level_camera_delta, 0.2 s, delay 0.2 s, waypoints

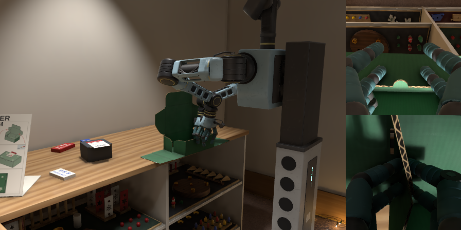R 155 448 1631, -7 99 -8, -64 -11 -76, 0, tips 18 -6 130, 19 8 128, -19 8 127, -19 -7 126. L 163 410 1483, -13 98 12, -68 0 -74, 49, tips 19 33 131, 19 -33 131, -19 -33 131, -19 33 131. Base. Camera 1230, 0 18 98, 100 0 0

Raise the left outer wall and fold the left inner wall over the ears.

R499510500505499505500t500513493i500488495m500491496r500507497 L501500498500500500501t500500500i500500500m500500500r500501500 B500500500
